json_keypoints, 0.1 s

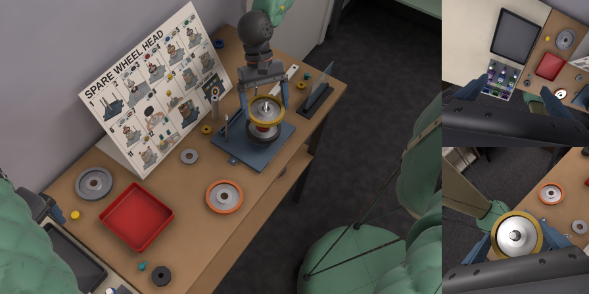R 523 9 1016, -39 40 -83, 71 71 0, 98. L 708 594 1185, 0 0 -100, 0 -100 0, 110. Camera 298 659 1903, 26 -47 -84, -88 -47 -1
{"right": {"points": [570.2, -38.8, 1115.9, 481.3, -33.2, 1016.1, 564.6, 50.5, 1016.5]}, "left": {"points": [708.6, 594.5, 1304.8, 708.3, 529.2, 1185.0, 708.4, 659.2, 1184.7]}}

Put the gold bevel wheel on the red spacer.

{"right": {"points": [570.1, -39.6, 1088.3, 484.8, -30.4, 988.6, 561.0, 46.1, 988.9]}, "left": {"points": [708.5, 594.1, 1305.5, 708.3, 529.0, 1185.6, 708.4, 659.0, 1185.4]}}
